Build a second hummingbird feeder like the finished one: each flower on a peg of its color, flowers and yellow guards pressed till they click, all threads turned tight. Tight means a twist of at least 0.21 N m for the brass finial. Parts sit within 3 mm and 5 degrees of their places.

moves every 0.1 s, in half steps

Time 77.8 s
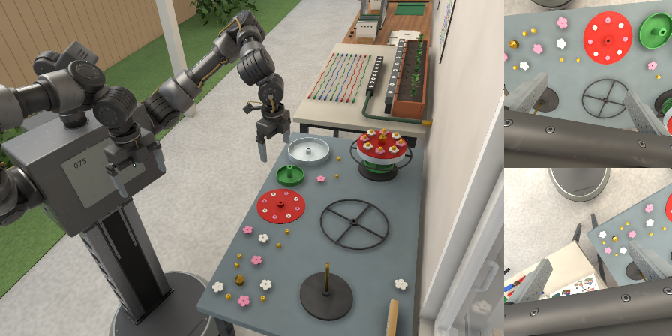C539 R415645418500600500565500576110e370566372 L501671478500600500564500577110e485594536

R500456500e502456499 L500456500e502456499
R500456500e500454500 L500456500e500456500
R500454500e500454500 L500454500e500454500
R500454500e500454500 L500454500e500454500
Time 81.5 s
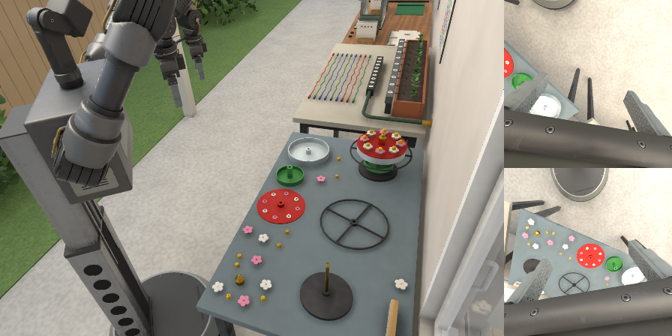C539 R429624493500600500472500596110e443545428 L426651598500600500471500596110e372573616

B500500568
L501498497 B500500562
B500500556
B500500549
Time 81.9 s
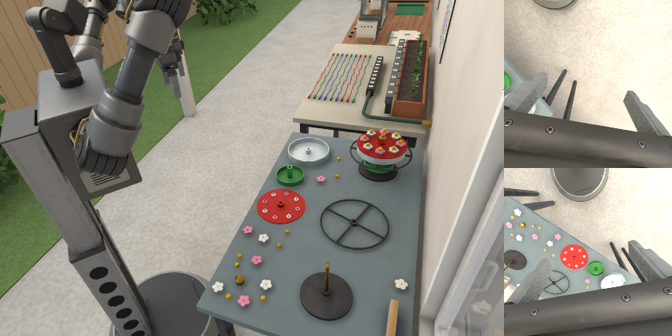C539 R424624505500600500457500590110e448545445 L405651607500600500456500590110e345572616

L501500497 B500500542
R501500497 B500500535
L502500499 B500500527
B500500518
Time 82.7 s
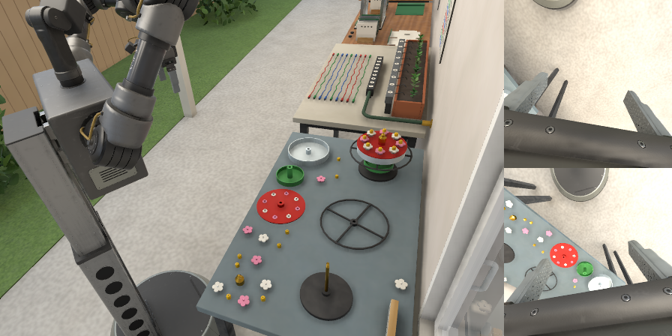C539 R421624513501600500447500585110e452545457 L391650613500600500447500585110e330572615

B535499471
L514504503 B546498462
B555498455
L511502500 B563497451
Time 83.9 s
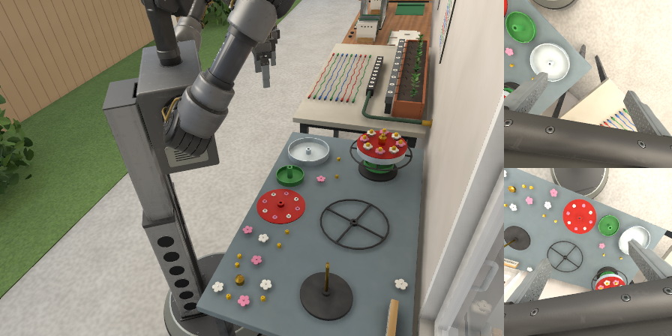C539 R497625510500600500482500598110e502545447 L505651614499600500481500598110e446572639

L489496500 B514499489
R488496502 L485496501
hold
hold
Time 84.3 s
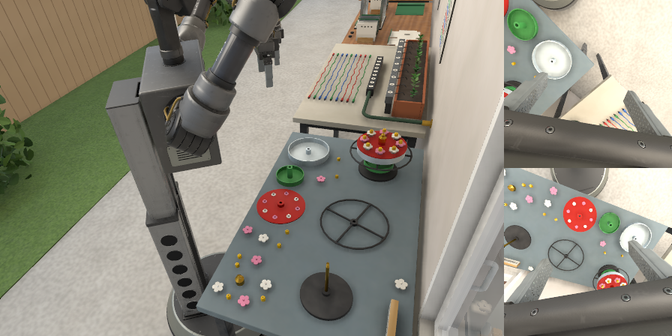C539 R497624510500600500483500599110e505545446 L507651614500600500482500598110e452572639

hold
R506502498
R506502498
hold
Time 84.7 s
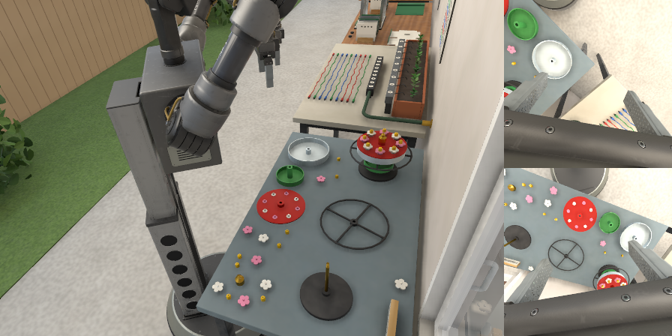C539 R498625510500600500483500599110e505545446 L508651614500600500482500598110e452572639

hold
R496500499 L497500499 B500500500
R501512496 L504508494
R504528488 L517520488
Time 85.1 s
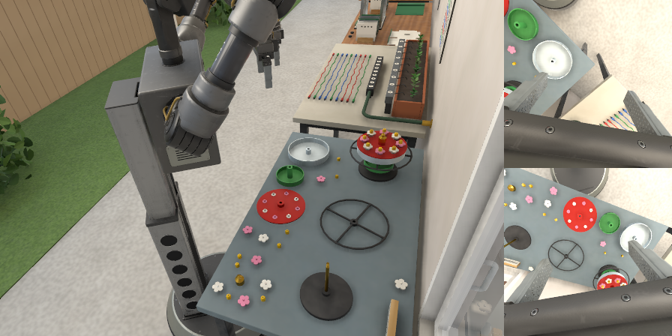C539 R497625510500600500483500599110e505545446 L507651614500600500482500598110e453572639

R506554476 L532540478
R507578466500502500500 L545558466500502500500
R508602457502506499500 L556578456499504498500
R510616452501510497500 L564588449501506496500
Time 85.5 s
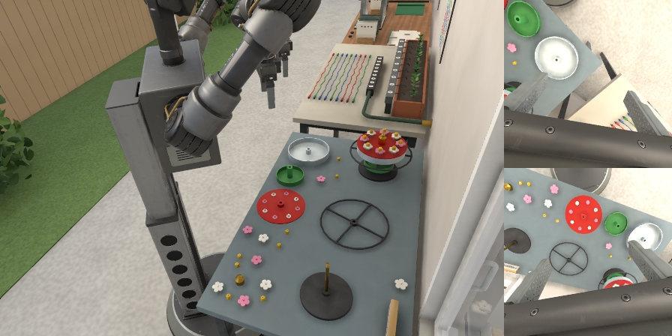C539 R499642503501600500486500599110e514552444 L517664607500600500484500599110e464576637

R509622450501514496500e556560503 L568594447501510496500e592558477
R507622450501518496484e551562511 L570594447500512494484e589568476
R507622450501522496500 L568596447500514494500
R507622450500522494461 L568596447499514492461e579574467
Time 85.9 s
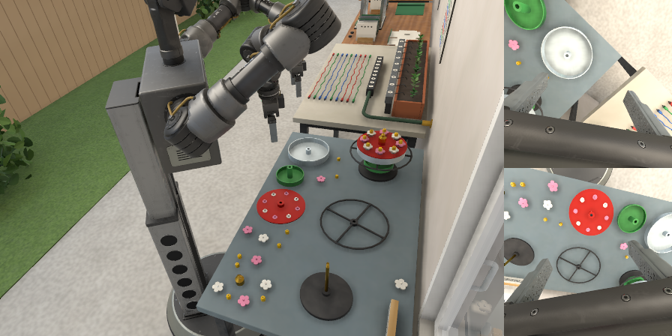C539 R501667493504600500499500600110e525565446 L530683596503600501492500600102e482587631

R509620450500522494500 L568594447501516491500e574576464
R507620450500522494460 L568594447501516491460e568574460
R507622450500522494500e535586538 L570596447499516492468e567568450
R507622449499522492460e528590541 L570598447499514492468e565568444
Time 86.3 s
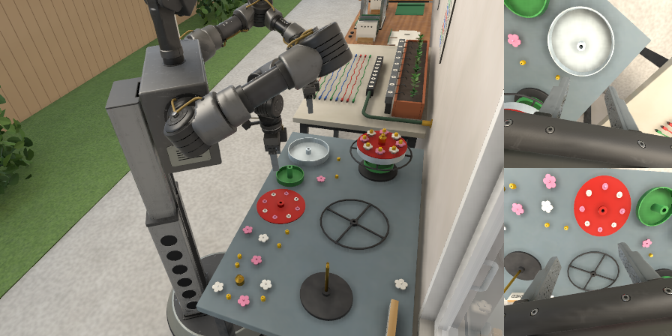C539 R502691483508600499514500599076e534584453 L544702586508600500503500600044e496602622

R509620450499524492460e528604530 L566596448499514492500e559568440
R507622450500524494463e531626514 L566596448499516492495e553572436
R510624452498522494500 L569598449499516492500e549572435
R510624452498522494500e524648478 L569600449499516492500
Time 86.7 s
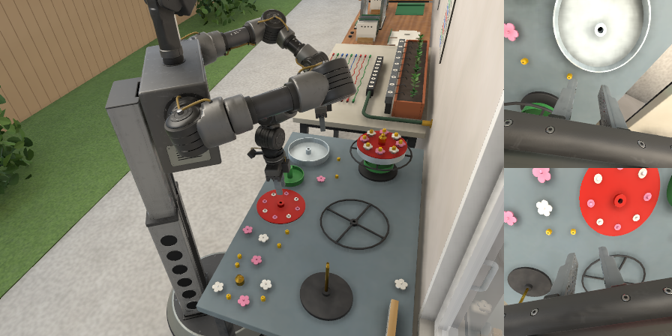C539 R504716474512599496529500596032e540606456 L557721576512599498513500599032e507616610

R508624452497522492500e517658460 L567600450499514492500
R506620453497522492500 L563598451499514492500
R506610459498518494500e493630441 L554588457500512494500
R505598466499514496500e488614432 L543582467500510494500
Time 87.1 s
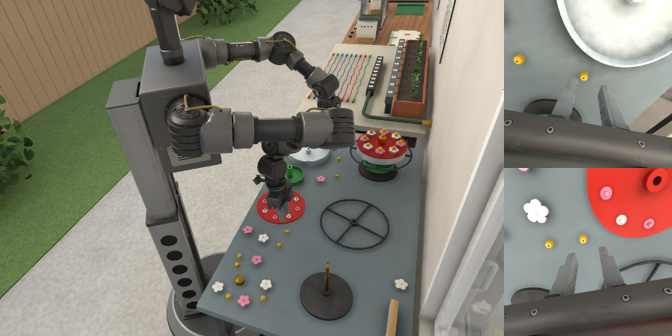C539 R506739465515599493542501591032e541635447 L569740566515599496521500598032e514632594

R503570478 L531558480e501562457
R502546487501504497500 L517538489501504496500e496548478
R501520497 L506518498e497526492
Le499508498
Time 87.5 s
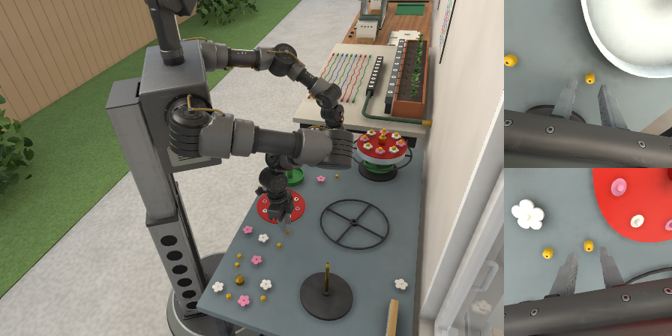C539 R506747463515599493544500590032e539647439 L572747564517598496524500597032e514642588

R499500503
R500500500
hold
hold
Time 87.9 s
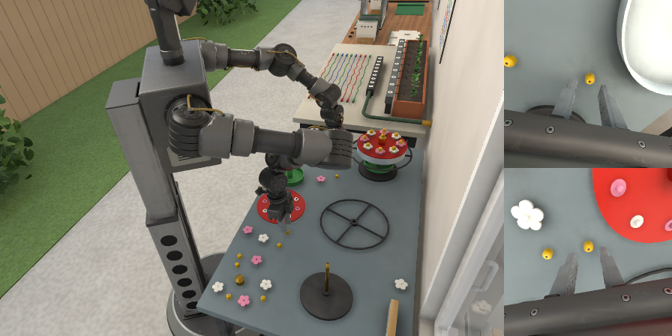C539 R506747463516599493544500590032e539647439 L572747564517598496524500597032e514642588

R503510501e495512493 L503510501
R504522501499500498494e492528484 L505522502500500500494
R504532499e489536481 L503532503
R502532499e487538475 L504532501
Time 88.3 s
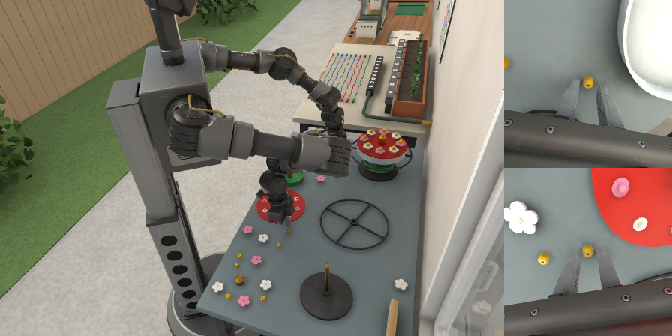C539 R507752463516598492544500590026e538651437 L572752565517598496524500597026e514645585

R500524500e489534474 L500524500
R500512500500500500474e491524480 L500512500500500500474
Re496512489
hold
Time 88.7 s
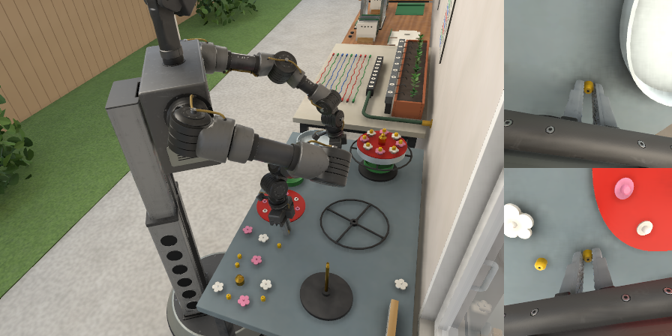C539 R507754463516598492544500590014e536656433 L572754565517598496524500597014e514648583

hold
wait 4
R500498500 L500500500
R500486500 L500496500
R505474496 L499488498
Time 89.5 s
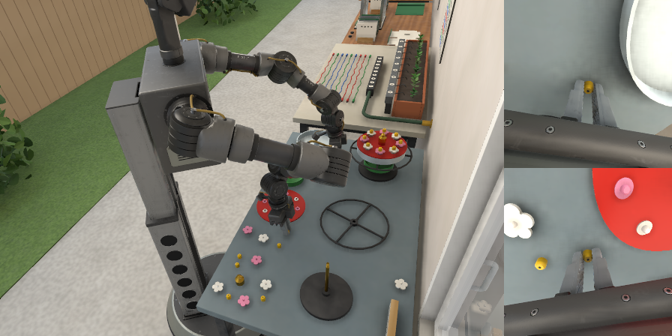C539 R507754463516598492544500590014e536655433 L572754565517598496524500597014e514648584

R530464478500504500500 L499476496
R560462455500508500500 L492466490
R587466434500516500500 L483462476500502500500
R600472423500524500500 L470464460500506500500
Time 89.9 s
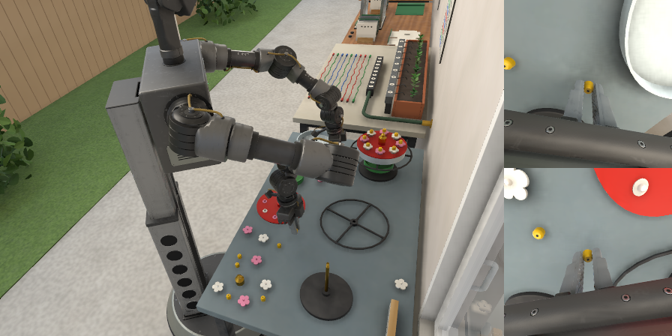C539 R517746456516598491549500587014e539646420 L571748563517598496524500597014e514643587

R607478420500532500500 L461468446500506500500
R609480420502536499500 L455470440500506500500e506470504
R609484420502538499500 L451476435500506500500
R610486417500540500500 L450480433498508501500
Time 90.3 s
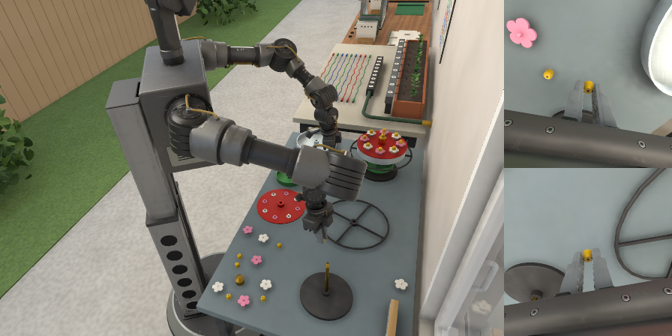C539 R538742440513598489568500574014e535637400 L563742552517598496528499596014e515637589

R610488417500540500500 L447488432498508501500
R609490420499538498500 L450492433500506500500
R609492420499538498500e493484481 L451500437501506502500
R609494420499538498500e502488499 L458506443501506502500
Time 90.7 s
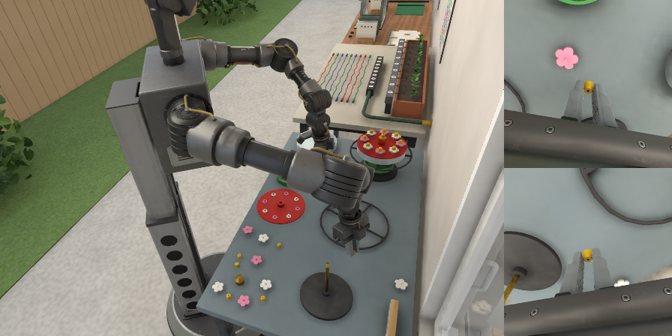C539 R559741424509598485585500553014e533633392 L553741538517598494533500595014e516637586

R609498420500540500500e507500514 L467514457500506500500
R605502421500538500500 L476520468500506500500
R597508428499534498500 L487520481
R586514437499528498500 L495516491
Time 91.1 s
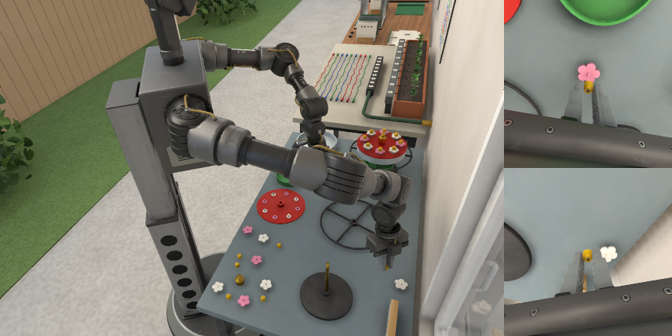C539 R580741408505599484596500529014e535634396 L548744531516598494536500593014e516640581

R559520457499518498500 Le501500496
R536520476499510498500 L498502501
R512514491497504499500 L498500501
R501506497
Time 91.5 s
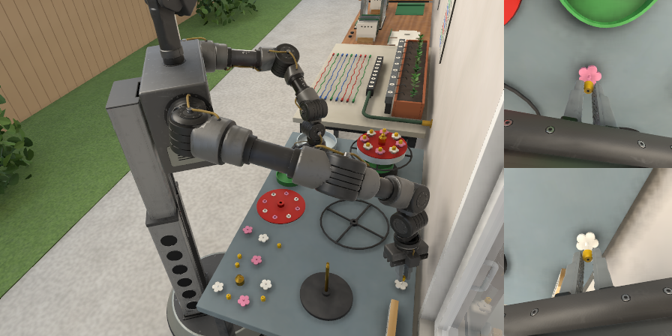C539 R589744402504599483598500520014e536640404 L548745531516598494536500593014e516640581

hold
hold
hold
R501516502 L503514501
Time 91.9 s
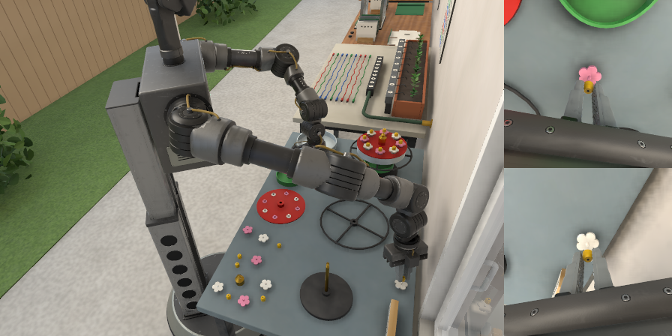C539 R589745402504598483598499520014e536640404 L548745531517598494536500593014e516640581

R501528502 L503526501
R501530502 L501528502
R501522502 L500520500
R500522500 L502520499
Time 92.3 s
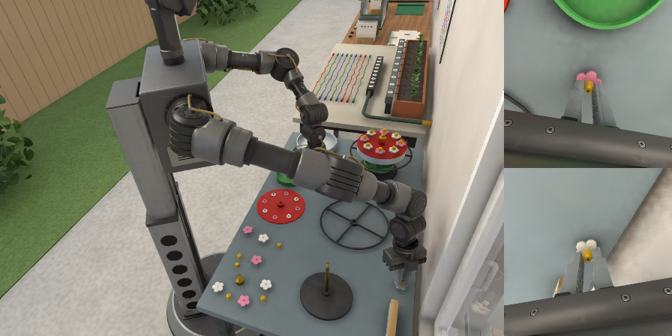C539 R589750403504598483598500520014e536645408 L548750531516598494536500593014e516643580

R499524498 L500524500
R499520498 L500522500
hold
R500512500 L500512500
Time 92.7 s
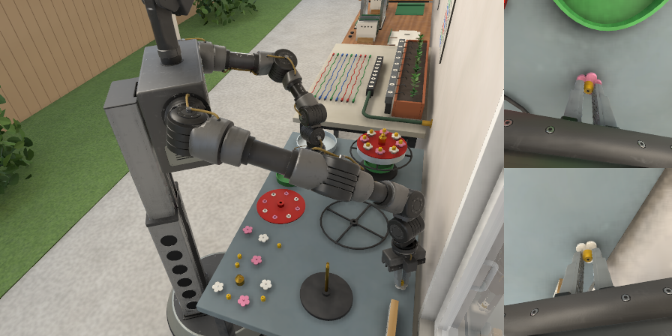C539 R589750403505598483598498520014e536647410 L548751531518598494536499593014e515645579

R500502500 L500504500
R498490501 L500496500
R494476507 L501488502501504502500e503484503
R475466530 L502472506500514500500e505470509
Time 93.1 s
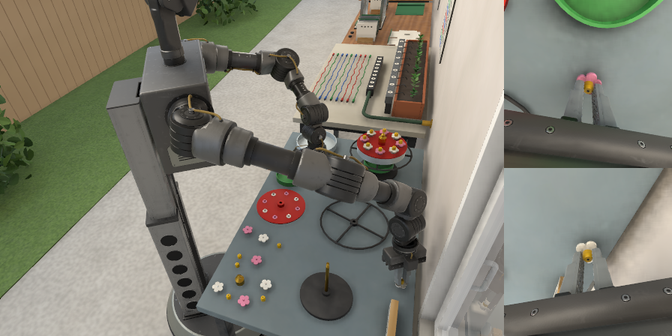C539 R588748403504598483598499520014e536644407 L548750531516598494538500593014e516644580

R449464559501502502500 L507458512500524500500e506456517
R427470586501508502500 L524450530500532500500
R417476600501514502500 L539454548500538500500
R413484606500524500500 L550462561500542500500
